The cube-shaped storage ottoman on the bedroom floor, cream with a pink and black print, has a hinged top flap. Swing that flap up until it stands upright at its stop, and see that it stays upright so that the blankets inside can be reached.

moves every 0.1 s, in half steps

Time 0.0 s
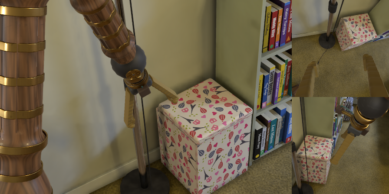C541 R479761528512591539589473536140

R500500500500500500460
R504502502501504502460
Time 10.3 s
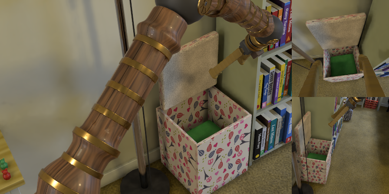C541 R549781607467581549583500556119

hold
hold
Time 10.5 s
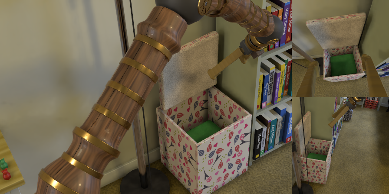C541 R550781607467581549583500556137

hold
hold
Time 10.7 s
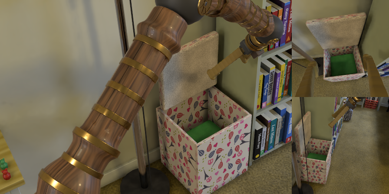C541 R550781607467581549583500556140

hold
hold
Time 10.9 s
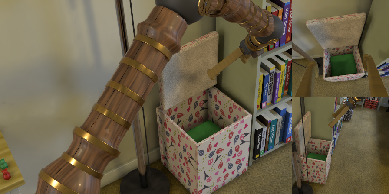C541 R549781607467581549583500556140

hold
hold
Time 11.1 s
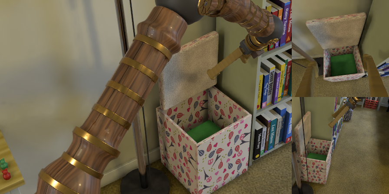C541 R549781607467581549583500556140

hold
hold
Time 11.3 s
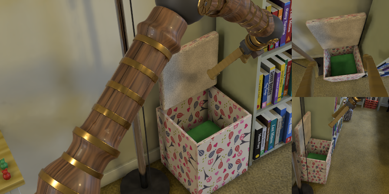C541 R549781607467581549583500556140

done
